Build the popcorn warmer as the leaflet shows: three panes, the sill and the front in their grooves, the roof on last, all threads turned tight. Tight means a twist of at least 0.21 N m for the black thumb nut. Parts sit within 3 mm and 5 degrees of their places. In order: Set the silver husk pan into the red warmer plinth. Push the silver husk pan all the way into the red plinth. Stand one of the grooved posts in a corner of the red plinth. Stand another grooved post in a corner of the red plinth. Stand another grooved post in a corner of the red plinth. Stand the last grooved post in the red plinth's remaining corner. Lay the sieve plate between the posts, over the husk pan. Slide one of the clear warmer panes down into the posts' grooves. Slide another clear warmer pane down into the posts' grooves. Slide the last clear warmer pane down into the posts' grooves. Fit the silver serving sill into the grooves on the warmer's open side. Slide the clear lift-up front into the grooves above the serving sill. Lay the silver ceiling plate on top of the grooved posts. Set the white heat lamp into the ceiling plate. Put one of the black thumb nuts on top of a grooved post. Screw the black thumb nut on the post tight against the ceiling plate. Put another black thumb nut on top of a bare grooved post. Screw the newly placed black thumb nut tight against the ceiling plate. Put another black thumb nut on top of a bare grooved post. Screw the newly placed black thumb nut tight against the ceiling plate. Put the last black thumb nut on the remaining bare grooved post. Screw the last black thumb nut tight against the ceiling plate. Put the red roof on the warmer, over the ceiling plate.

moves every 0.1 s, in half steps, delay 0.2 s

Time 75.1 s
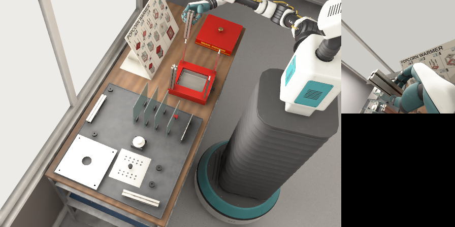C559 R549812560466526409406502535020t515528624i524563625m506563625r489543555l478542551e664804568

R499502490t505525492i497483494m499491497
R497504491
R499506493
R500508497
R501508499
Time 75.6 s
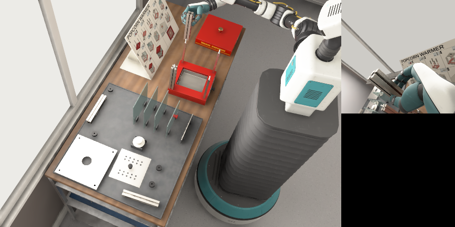C559 R548813559466526409406502535021t516528624i523563626m506563625r489543555l478542551e664805567

R500508497
R500510497t502525491m500492497
R500494497
R501492499t499525491
hold
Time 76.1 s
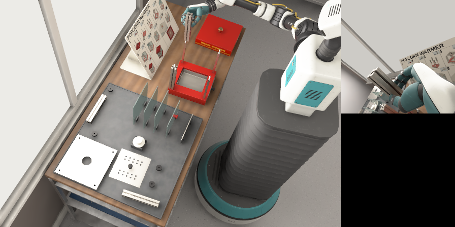C559 R548815558466525409406501535020t519528624i523563626m506563625r489543555l478542551e664806567

hold
hold
hold
R502492496
R500488497
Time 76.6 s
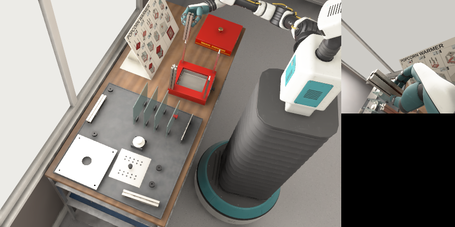C559 R548814559466526409406502535021t516528624i523563626m506564626r489543555l478542551e664806567

hold
hold
hold
R502498496
R504500496
R504502496
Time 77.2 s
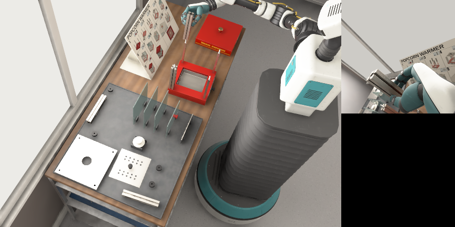C559 R548813559466526409406502535021t516528624i523563626m506564626r489543555l478542551e664805567

R503504497
R500506497t502524492
R500508497
R500508497
R500508497
